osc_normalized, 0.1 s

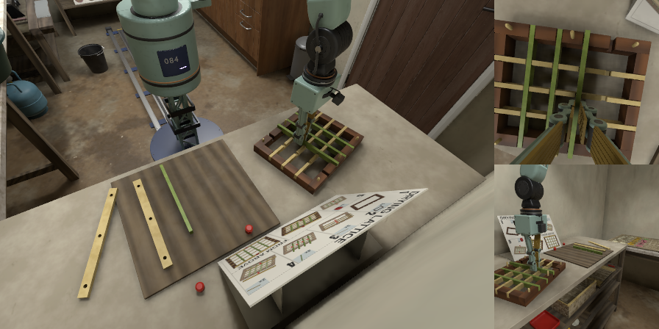R 714 247 52, 0 0 -100, 28 -96 0, 9. Camera 1128 -228 680, -51 32 -80, 49 87 3

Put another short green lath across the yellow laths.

[0.000, 0.000, -0.026, 0.000, 0.000, 0.000, 1.00]
